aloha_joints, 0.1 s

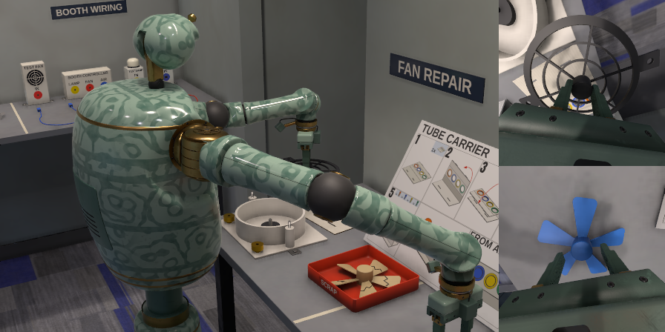R joints 87 72 -120 58 -90 70 -130, 386 -639 56, 0 0 -100, 100 2 0, 68. L joints 70 16 -52 49 94 -120 26, 600 209 138, 0 0 -100, 63 78 0, 34. Torso joints 455. Base. Camera -536 -1469 911, 45 82 -36, 87 -50 -4
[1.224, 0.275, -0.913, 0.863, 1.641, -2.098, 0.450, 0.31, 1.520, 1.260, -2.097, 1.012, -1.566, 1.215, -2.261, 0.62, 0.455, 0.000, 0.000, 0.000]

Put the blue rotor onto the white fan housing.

[1.224, 0.276, -0.912, 0.865, 1.642, -2.099, 0.452, 0.22, 1.451, 1.228, -2.081, 0.964, -1.510, 1.167, -2.273, 0.62, 0.455, 0.000, 0.000, 0.000]
